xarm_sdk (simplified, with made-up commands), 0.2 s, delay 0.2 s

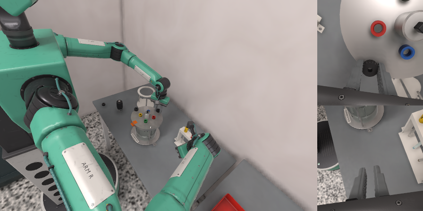R 489 -436 274, 4 50 -86, 100 -8 0, 13. L 595 -102 193, 0 0 -100, -53 85 0, 25. Base. Camera 132 -666 895, 47 57 -67, 83 -54 12
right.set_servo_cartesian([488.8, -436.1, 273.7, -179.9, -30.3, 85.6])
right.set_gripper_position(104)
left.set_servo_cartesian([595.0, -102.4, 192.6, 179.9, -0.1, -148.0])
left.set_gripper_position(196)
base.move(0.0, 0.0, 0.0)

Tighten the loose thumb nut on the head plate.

right.set_servo_cartesian([488.8, -435.9, 273.8, -179.9, -30.3, 85.6])
left.set_servo_cartesian([595.9, -100.4, 191.6, 179.5, -0.2, -179.2])
left.set_gripper_position(121)
